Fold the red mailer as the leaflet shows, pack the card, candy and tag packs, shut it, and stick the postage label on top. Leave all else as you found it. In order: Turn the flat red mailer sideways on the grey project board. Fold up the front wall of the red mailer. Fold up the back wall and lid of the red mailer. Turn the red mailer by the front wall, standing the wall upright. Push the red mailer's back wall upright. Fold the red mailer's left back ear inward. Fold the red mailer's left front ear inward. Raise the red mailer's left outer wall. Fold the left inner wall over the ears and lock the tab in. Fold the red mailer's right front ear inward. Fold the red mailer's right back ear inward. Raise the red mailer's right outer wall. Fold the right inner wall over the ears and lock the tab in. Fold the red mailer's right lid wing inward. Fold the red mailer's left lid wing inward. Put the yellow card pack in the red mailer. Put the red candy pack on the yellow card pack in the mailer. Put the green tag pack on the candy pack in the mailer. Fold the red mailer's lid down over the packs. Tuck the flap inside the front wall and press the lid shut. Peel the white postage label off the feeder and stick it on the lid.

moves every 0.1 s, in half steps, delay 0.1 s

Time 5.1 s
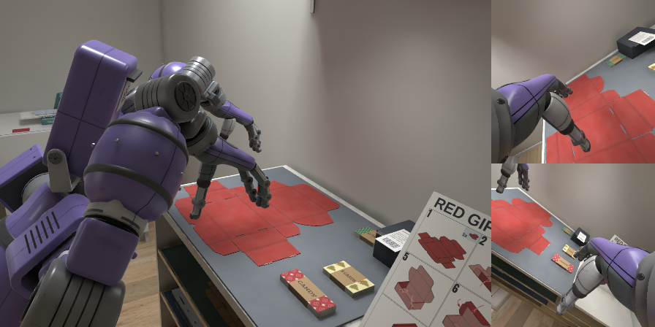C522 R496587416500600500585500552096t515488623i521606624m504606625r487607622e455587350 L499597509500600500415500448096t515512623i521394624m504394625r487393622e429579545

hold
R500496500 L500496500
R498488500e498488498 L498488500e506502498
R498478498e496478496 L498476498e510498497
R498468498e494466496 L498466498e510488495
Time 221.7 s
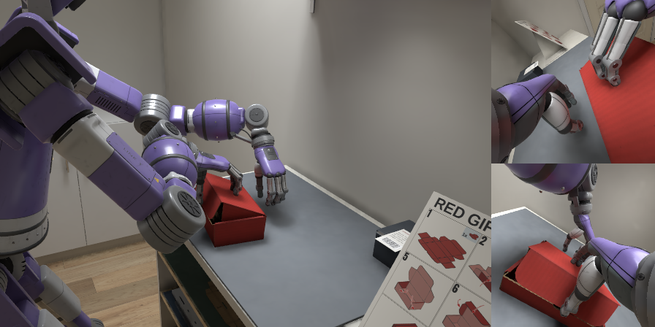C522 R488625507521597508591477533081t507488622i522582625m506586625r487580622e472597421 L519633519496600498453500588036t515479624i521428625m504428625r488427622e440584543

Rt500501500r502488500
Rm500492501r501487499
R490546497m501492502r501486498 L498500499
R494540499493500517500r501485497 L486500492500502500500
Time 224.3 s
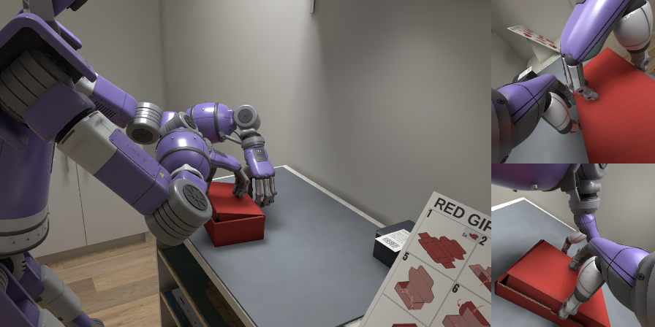C522 R492625508509600503594491532072t509485621i522571625m509574630r487577622e474595425 L511633515496600498456500590036t515479625i521428625m504428625r488427622e433591545

hold
R490510497500500500500
R479504493503500495500
R466500490503498490500 Lt502500499
R459496488504498489500t499501500 Lt500500499
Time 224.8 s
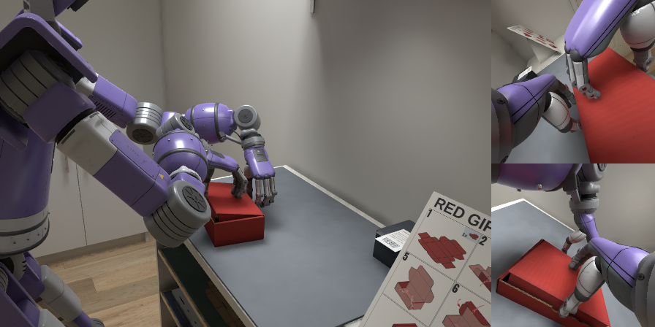C522 R490625507513599504594486532067t509490623i522571625m510574631r487577622e472597423 L511633515495600498456500590036t516479625i521427625m504428625r488427622e433591545

R453496485506500485500t499497499m500495500e487510490 Lt499500499
R453500482506500485500 Lt498500500
R467504489503500490500
R484506496
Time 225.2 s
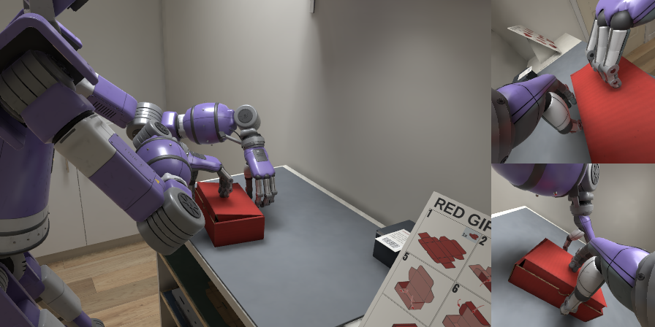C522 R481624504524597508592475532066t508490622i522571625m509570631r487577622e470599421 L511633515496600498456500590036t515479624i521427625m504428625r488427622e433591545

hold
hold
R494508499 L500500500
R488516498498500503500
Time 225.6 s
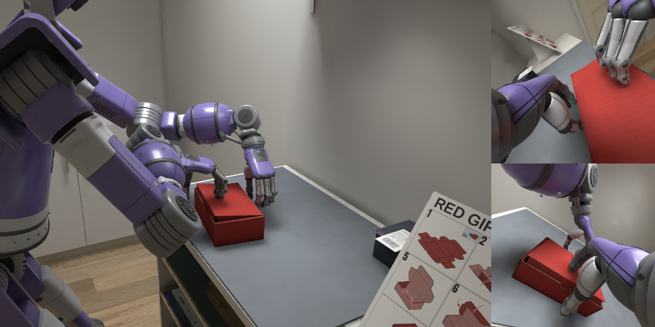C522 R480625504524597508591474531066t508489622i522571625m509570631r487577622e469600421 L511633515496600498456500590036t515479624i521427625m504428625r488427622e433591545

R490526497495500513500
R498530499494500519500
R502522501497500514500
hold
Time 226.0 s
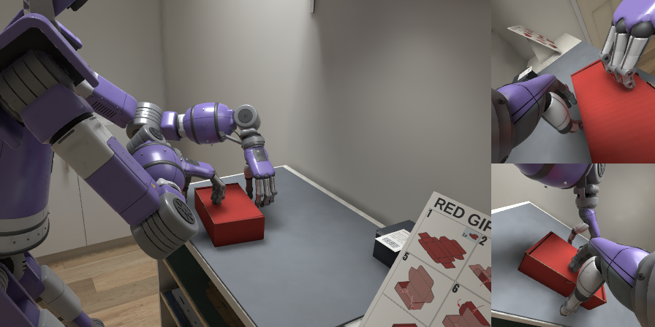C522 R479628504516598506593483532065t508489622i522571625m509568630r487577622e468600421 L511633515496600498456500590036t515479624i521427625m504428625r488427622e433590545

hold
Rm501499501
hold
hold
R499492497t507511502i499498500m495501495r500494500 L502478501t500495500i500504500m500505500r500506500
